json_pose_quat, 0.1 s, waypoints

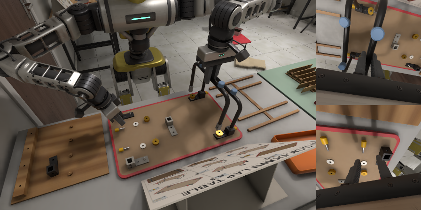R 356 -164 70, -12 27 -96, -92 -40 0, 38. L 396 175 217, 0 0 -100, 6 -100 0, 13. Base. Camera 813 -124 591, -67 17 -72, 27 96 -2
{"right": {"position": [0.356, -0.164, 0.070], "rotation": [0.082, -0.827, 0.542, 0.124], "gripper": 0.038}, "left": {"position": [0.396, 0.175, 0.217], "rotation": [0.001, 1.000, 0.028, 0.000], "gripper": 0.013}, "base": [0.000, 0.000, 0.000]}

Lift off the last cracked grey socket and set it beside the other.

{"right": {"position": [0.415, -0.160, 0.070], "rotation": [0.054, -0.920, 0.363, 0.138]}, "left": {"position": [0.396, 0.175, 0.218], "rotation": [0.000, 1.000, 0.028, 0.001], "gripper": 0.000}}
